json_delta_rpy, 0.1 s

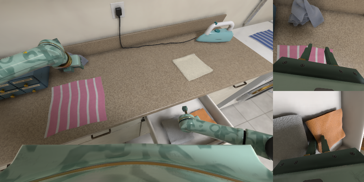R 292 -361 761, 20 -54 -81, 27 -77 58, 17. L 533 329 1018, 50 9 -86, 17 -98 0, 43. Base. Head 0 58. Camera 105 0 1461, 53 0 -85, 0 -100 0

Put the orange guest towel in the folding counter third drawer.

{"right": {"position": {"x": -0.5, "y": 0.6, "z": 0.7}, "grip": 0.18}}
